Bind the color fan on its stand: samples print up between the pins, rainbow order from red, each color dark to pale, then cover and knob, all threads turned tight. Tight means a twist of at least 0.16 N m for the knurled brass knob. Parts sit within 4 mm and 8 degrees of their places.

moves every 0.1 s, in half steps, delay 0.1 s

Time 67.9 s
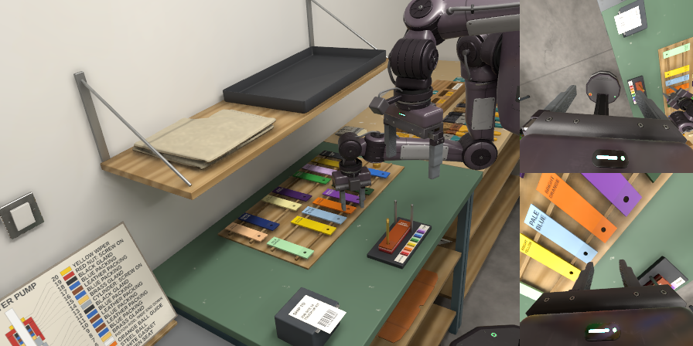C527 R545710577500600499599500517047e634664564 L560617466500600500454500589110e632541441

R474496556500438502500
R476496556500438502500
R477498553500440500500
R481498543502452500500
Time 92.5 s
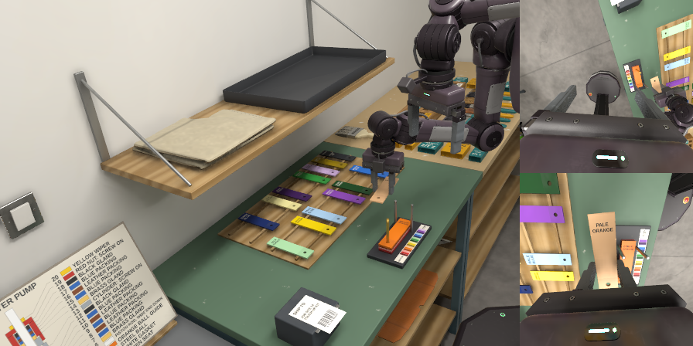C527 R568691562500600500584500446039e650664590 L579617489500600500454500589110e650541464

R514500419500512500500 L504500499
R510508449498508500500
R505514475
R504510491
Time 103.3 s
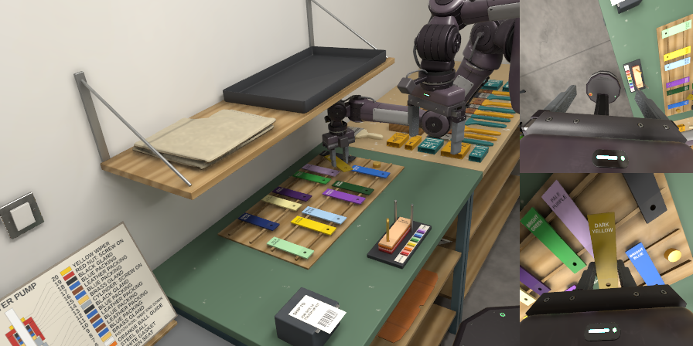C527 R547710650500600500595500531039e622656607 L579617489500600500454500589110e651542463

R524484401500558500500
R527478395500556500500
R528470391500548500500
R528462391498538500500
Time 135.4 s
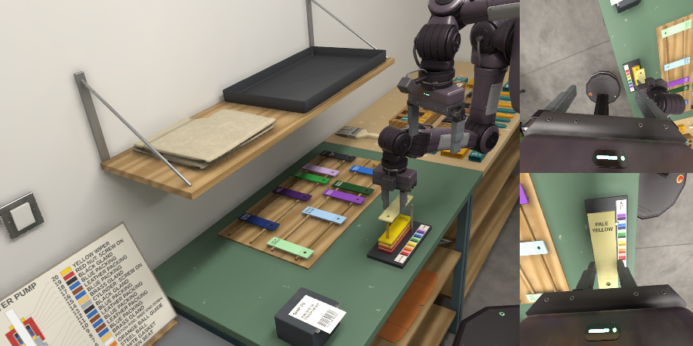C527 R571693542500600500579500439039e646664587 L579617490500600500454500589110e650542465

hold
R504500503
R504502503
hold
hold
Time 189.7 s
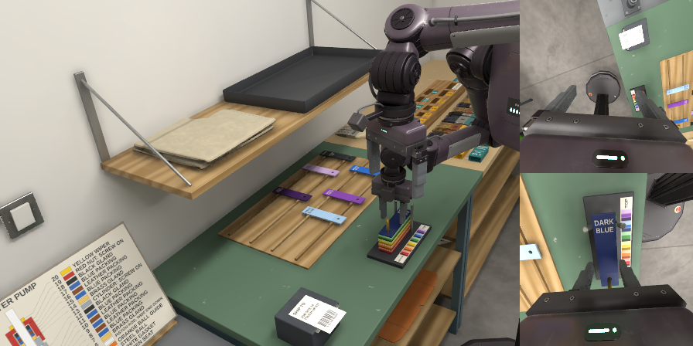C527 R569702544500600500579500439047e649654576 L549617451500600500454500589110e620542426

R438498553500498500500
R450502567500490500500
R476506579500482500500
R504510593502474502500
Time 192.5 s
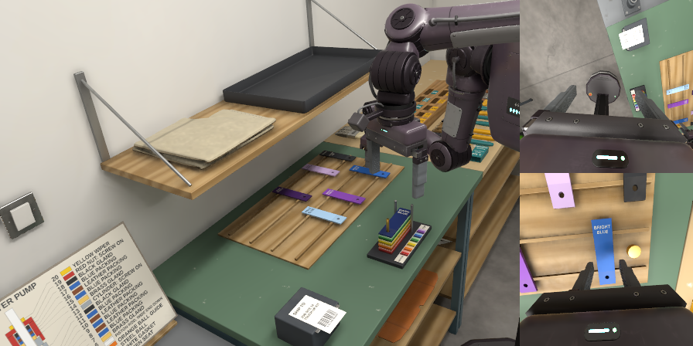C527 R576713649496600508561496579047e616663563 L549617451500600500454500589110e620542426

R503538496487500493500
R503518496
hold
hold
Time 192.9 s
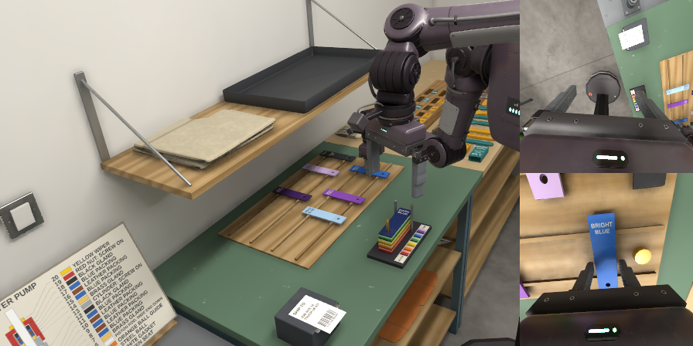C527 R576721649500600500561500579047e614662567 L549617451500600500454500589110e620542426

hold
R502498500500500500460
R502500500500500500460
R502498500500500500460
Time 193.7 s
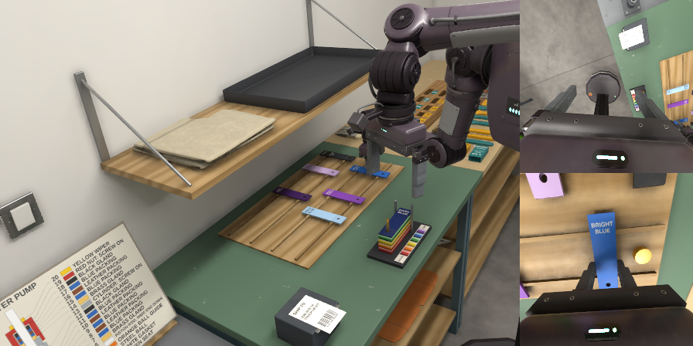C527 R576721649500600500561500579039e614662567 L549617451500600500454500589110e620542426

R502470500504502501490
R502454502507506504500
R501458504515518507500
R502472502519532508500
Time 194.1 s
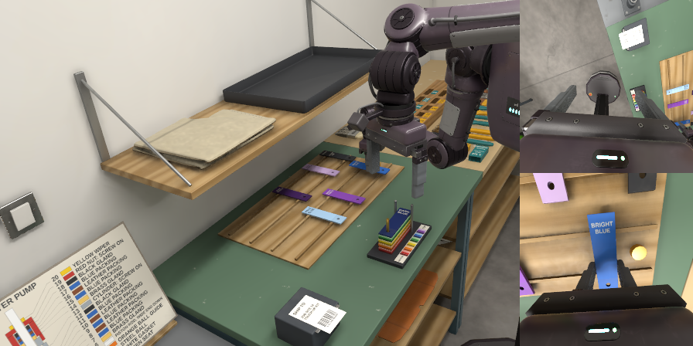C527 R576715649499600503563498578039e615662566 L549617451500600500454500589110e620542426

R502484502513546507500
R502490502505556507500
R504492503503560507500
R502492500503560507500
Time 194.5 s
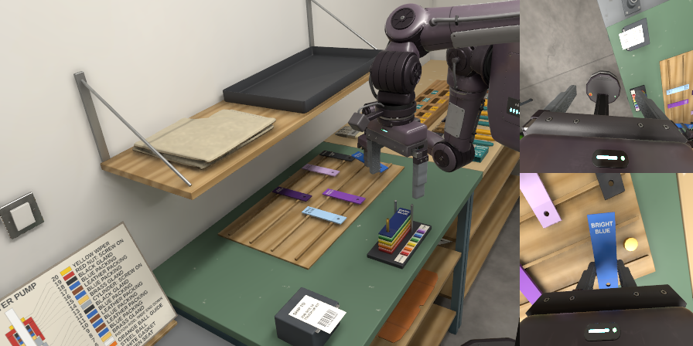C527 R576711650497599513585496552039e618663563 L549617451500600500454500589110e620542426

R504492501503558507500
R504492501503554507500
R502494498501542504500
R502494498502528502500
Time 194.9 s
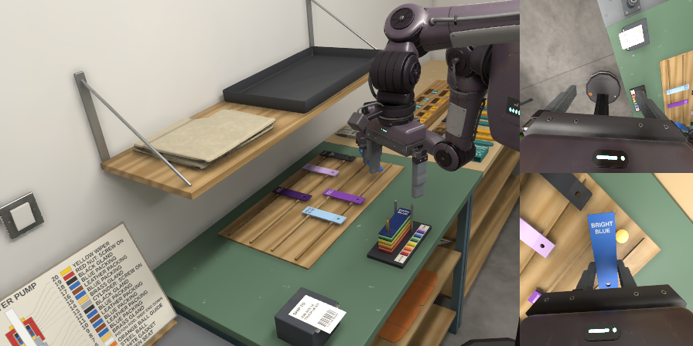C527 R576710650499599517599500511039e619663564 L549617451500600500454500589110e620542426

R502496500502514502500
hold
hold
hold
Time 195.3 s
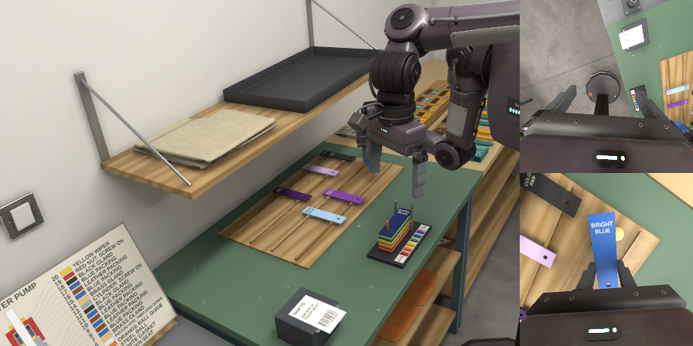C527 R576710650499598517600501497039e620663565 L549617451500600500454500589110e620542426

B503502500
B510506500
B513508500
B509505500
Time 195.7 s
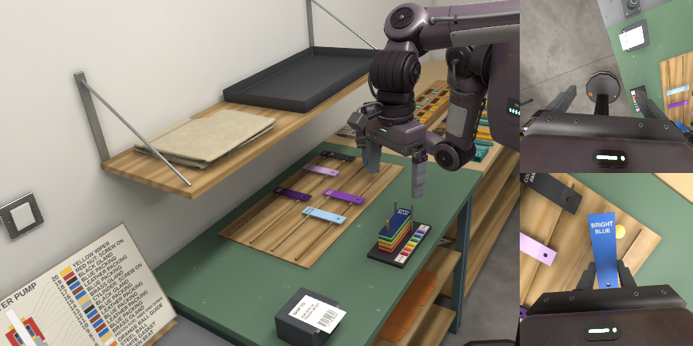C527 R575710648499599517600501497039e619663563 L548616450500600500454500589110e619542424

hold
hold
hold
hold
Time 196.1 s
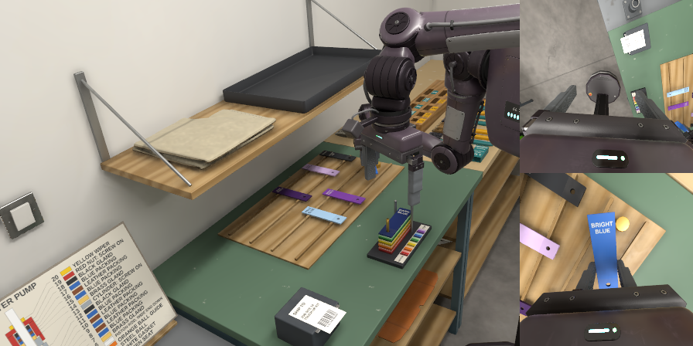C527 R573710646500598518600501497039e617663561 L546617447500600500454500589110e618542422

hold
R500496492
hold
hold
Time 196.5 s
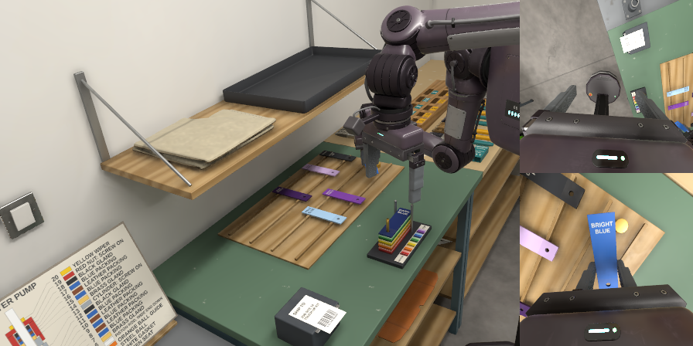C527 R573710646499598518600501497039e618663561 L546617447500600500454500589110e618542422

hold
R504488472502506502500
R502476439505510503500
R502466411515514507500 L503500495
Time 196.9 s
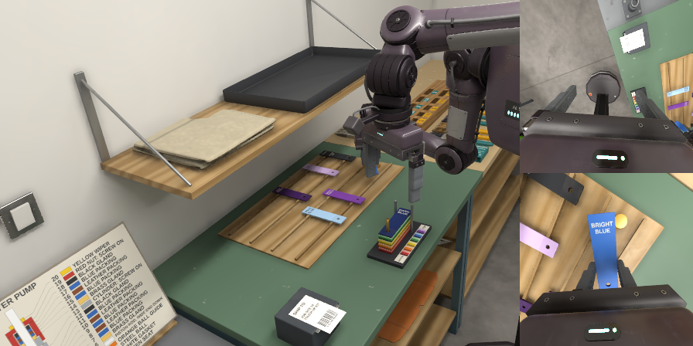C527 R573708642499598519600502494039e619663559 L546617448500600500454500589110e618542422

R499458394520518510500
R499456384509520514500
R500460380495520515500
R498462377482520511500
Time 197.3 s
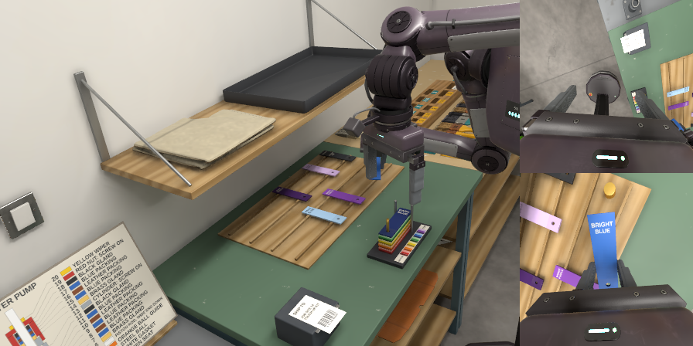C527 R573699618494596528598512481039e640661552 L546617447500600500454500589110e618542422

R499464375473520505500
R501470372466520497500
R503478366465522493500
R502488368475522491500
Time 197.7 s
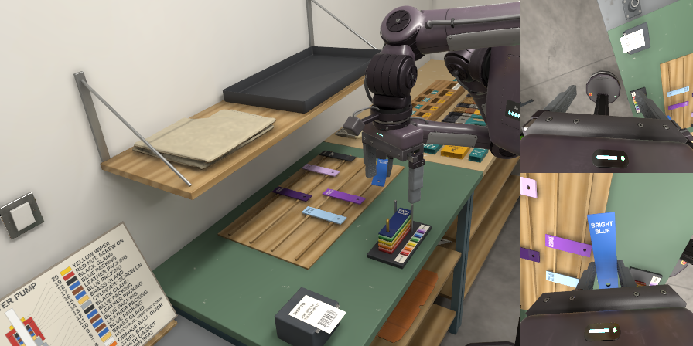C527 R572692591495599509593508464039e653655559 L546617448500600500454500589110e618542422

R502494370485522493500
R500498371493522496500
R499498375498522500500
R500500388500520500500
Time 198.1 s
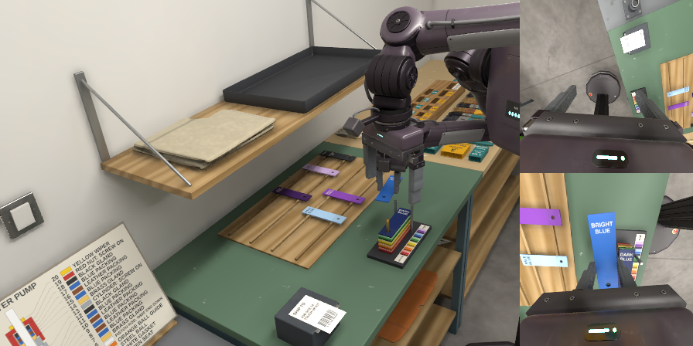C527 R571691562500600500586500448039e655651569 L546617447500600500454500589110e618542422

R501502404498516500500
R501508437498512502500
R500514467
R500510488500502500500
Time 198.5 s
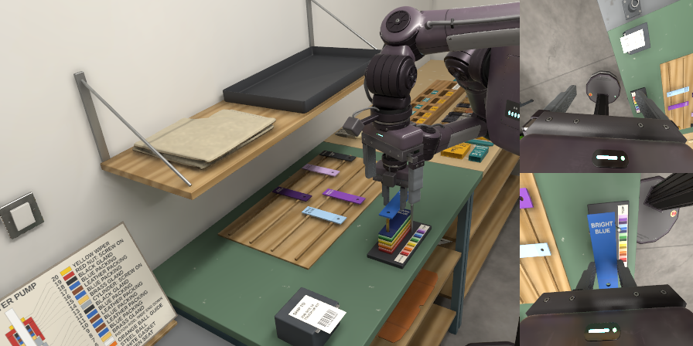C527 R571692544500600500579500439039e649650579 L546617447500600500454500589110e618542422

hold
R502500500
hold
hold
R500500500
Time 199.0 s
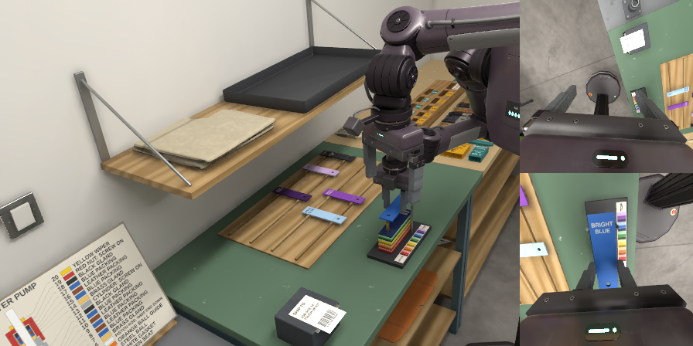C527 R571693543500600499579500439039e649650579 L546617447500600500454500589110e618542422

R500502500502500500500
hold
R502500498
hold
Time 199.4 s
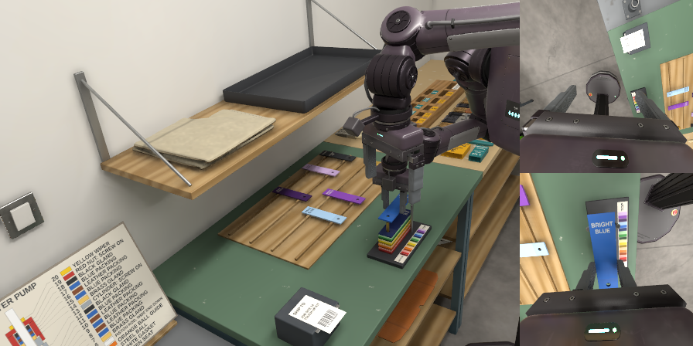C527 R571694543500600500579500439039e648650579 L546617447500600500454500589110e618542422

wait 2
R502500498
R502502498
R502506498
R502508498
R502508498
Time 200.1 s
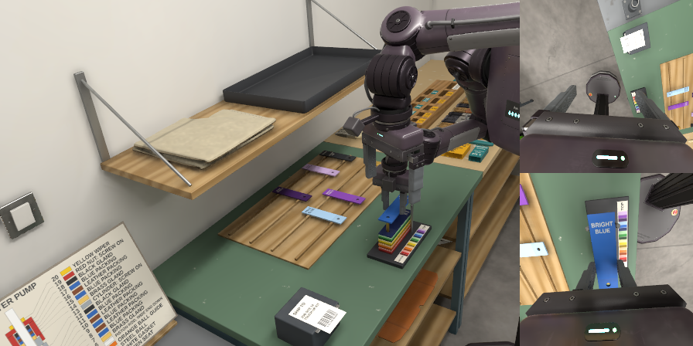C527 R571695543500600500579500439039e648651579 L546617447500600500454500589110e618542422

R504510501
R504510501
R502510498
R502510498
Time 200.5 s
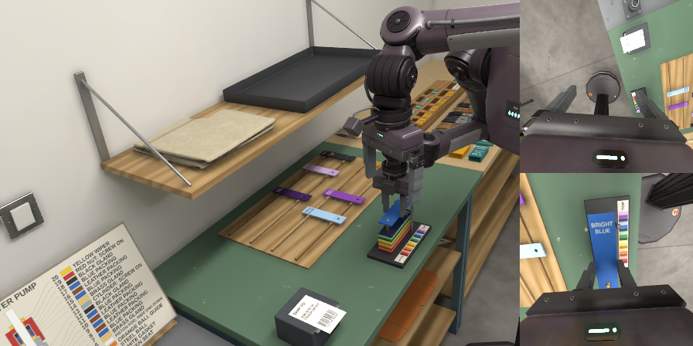C527 R571697543500600500579500439039e649651577 L546617447500600500454500589110e618542422

R502508498
R502504500
hold
hold
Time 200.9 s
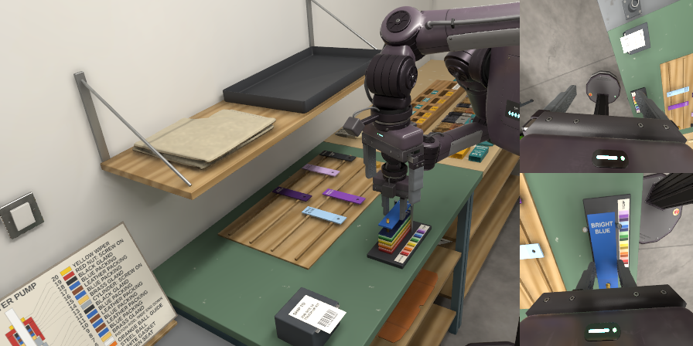C527 R571699543500600500579500439039e650651576 L546617447500600500454500589110e618542422

R504500499
R504512499
R502526498
R502528498
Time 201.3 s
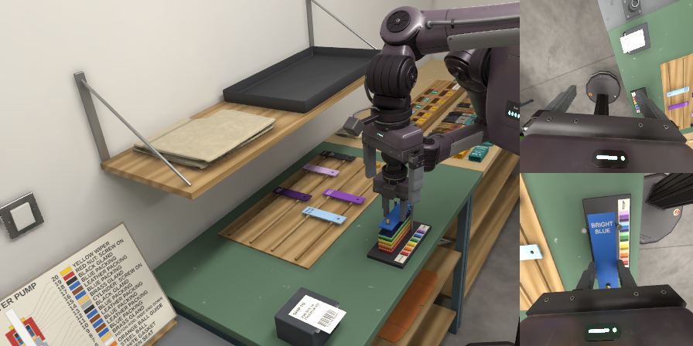C527 R571701543500600500579500439039e651651575 L546617447500600500454500589110e618542422

R504522501
R502510500
R502502500
hold
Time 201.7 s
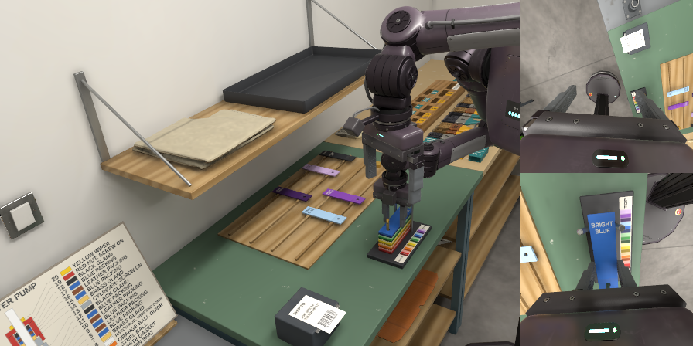C527 R571706543500600500579500439039e652652570 L546617447500600500454500589110e618542422

hold
R502498498500500500510
R502498498500500500508
hold
hold
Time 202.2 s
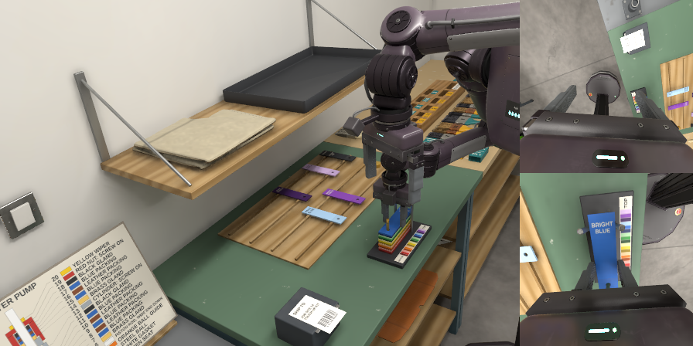C527 R571705543500600500579500439048e652652570 L546617447500600500454500589110e618542422

hold
hold
R502490500
R502472500
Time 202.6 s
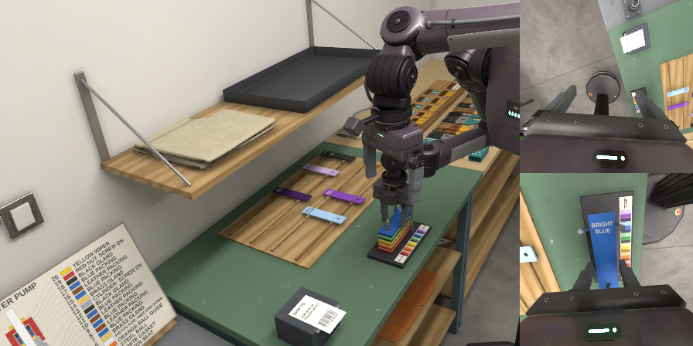C527 R571705543500600500579500439047e652652570 L546617447500600500454500589110e618542422

R497466505
R487476514
R469488524
R452496537
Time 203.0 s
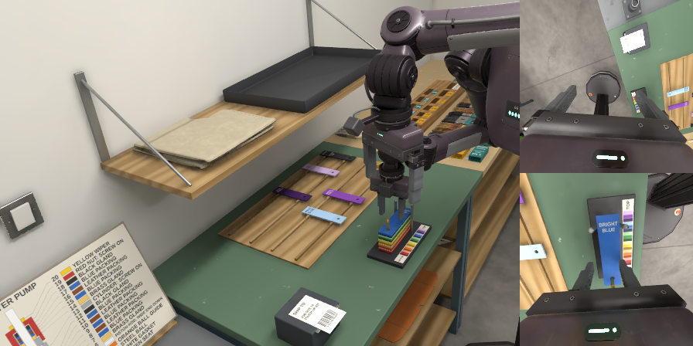C527 R568700545500600500579500439047e650652574 L546617447500600500454500589110e618542422

R443498541
R447498540
R465498530
R487498514
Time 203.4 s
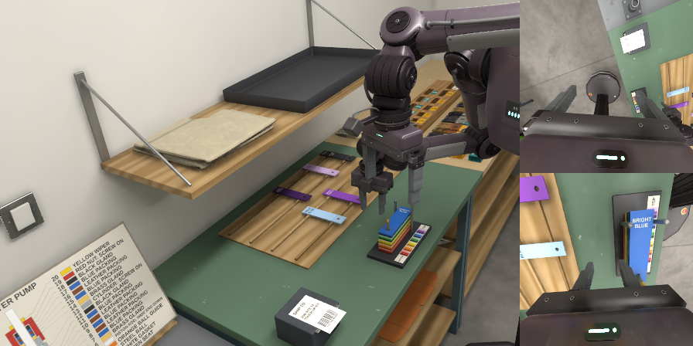C527 R556700554500600500579500439047e641658568 L546617447500600500454500589110e618542422

hold
hold
hold
R500498500
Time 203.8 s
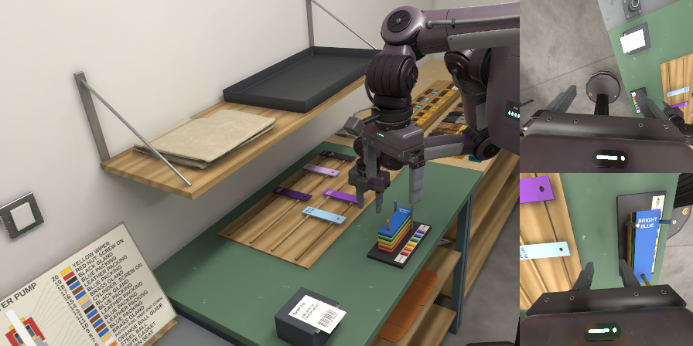C527 R555699555500600500579500439047e640658567 L546617447500600500454500589110e618542422

R493500507502494500500
R482500519506482501500
R469498532507470504500e478508489
R457498542510460502500e472512478
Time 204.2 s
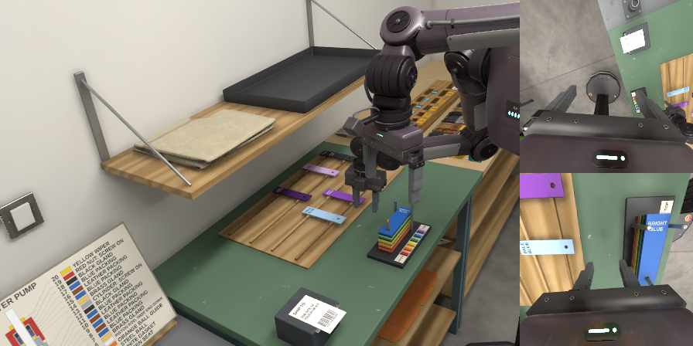C527 R552700558499600503585502447047e638659568 L546617447500600500454500589110e618542422

R449500551510452500500e464514474
R445502558511444498500e457514473
R447504563511436496500e455514470
R451508561507432495500e453512468
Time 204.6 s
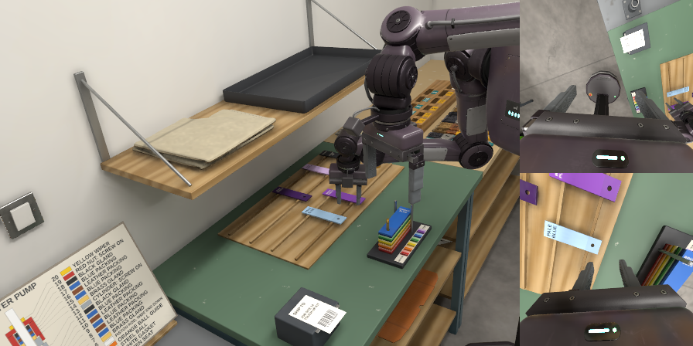C527 R540700570498599510599504483047e631662562 L546617447500600500454500589110e618542422

R456512554503430495500e449510467
R462516545501428494500e449506467
R469518534497430495500e451504470
R477520524495434497500e455500472
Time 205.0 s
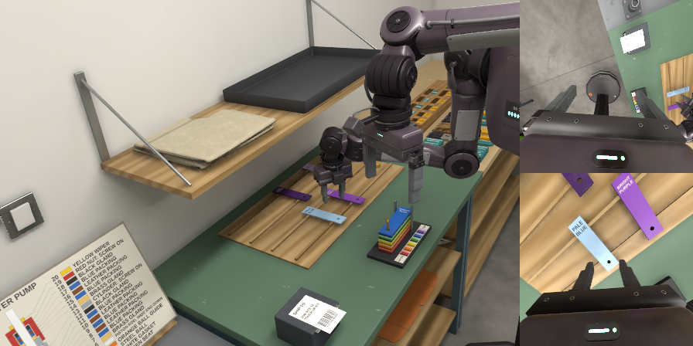C527 R530704582497599510593499537047e620664554 L546617447500600500454500589110e618542422

R481522513494440499500e460500476
R487520503494448499500e466498479
R492516498494460501500e473498484
R495510497494472501500e482498490
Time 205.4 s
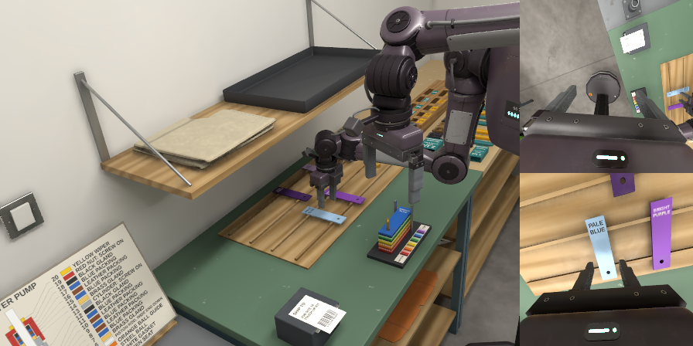C527 R526709584496600503569501572047e612664548 L546617447500600500454500589110e618542422

R498504498496484501500e488498498
hold
hold
hold
hold
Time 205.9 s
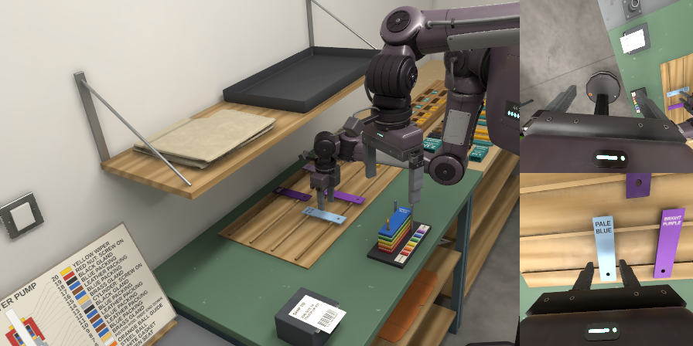C527 R525710584495600500561503579047e609664546 L546617447500600500454500589110e618542422

R502520498500500498500
R502544498501500496500
R502548498501500494500
R504538499501500494500
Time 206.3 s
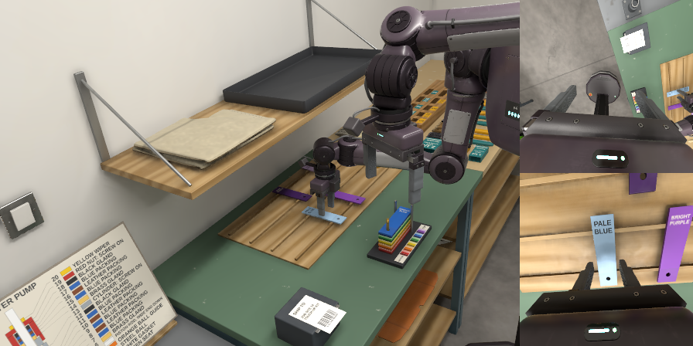C527 R525717584498600500561501579047e610664548 L546617447500600500454500589110e618542422

R504522499
hold
hold
hold
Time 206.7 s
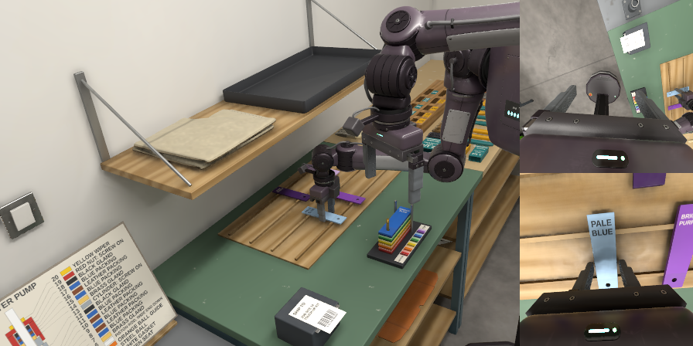C527 R526721584500600501561500579047e610663551 L546617447500600500454500589110e618542422

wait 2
R502498500500500500460
R502498500500500500460
R502498498500500500460
hold
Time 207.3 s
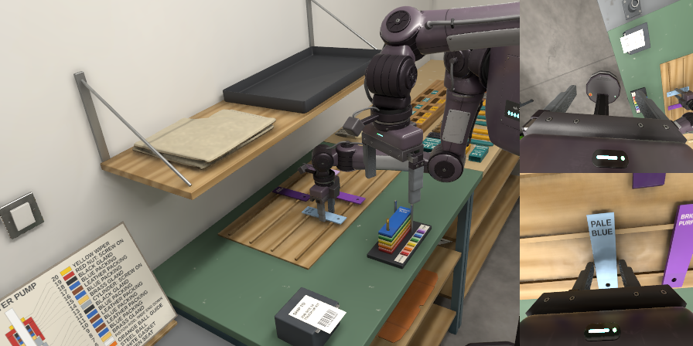C527 R526721584500600501561500579047e610663551 L546617447500600500454500589110e618542422

R502498498500500500490
R502498498500500500490
R502484498500500502490
R502460498500502502500
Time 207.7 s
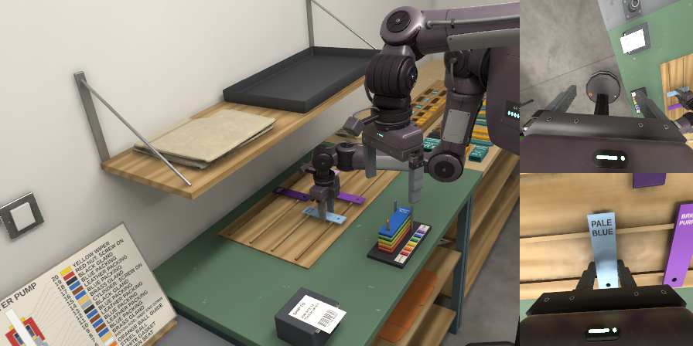C527 R526721584500600501561500579039e610663551 L546617447500600500454500589110e618542422

R505452497500510502500
R510464492500522500500
R517476487498538498500
R522484484498550498500
